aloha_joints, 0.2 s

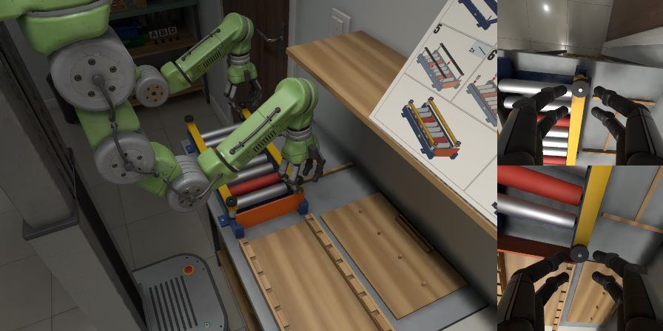R joints -5 0 22 99 108 156 100, 479 -183 117, 9 -7 -99, 96 27 7, 38, tips 18 -27 147, 18 27 146, -18 27 147, -18 -26 147. L joints 5 -8 43 80 70 -155 -113, 478 217 117, 1 -7 -100, 100 8 0, 40, tips 18 28 146, 18 -28 147, -18 -27 147, -18 26 146. Torso joints 786. Base. Camera 118 -758 799, 25 69 -68, 92 -39 -5
[0.092, -0.133, 0.753, 1.396, 1.227, -2.702, -1.969, 0.31, 0.018, 0.028, 0.146, 0.018, -0.028, 0.147, -0.018, -0.027, 0.147, -0.018, 0.026, 0.146, -0.086, -0.005, 0.388, 1.728, 1.879, 2.730, 1.740, 0.30, 0.018, -0.027, 0.147, 0.018, 0.027, 0.146, -0.018, 0.027, 0.147, -0.018, -0.026, 0.147, 0.786, 0.000, 0.000, 0.000]

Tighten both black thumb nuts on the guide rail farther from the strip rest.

[0.089, -0.190, 0.868, 1.339, 1.219, -2.693, -1.913, 0.31, 0.019, 0.028, 0.146, 0.018, -0.028, 0.147, -0.018, -0.027, 0.147, -0.018, 0.026, 0.146, -0.089, -0.007, 0.397, 1.750, 1.800, 2.821, 1.608, 0.30, 0.018, -0.027, 0.147, 0.018, 0.027, 0.147, -0.018, 0.027, 0.147, -0.018, -0.027, 0.146, 0.791, 0.000, 0.000, 0.000]
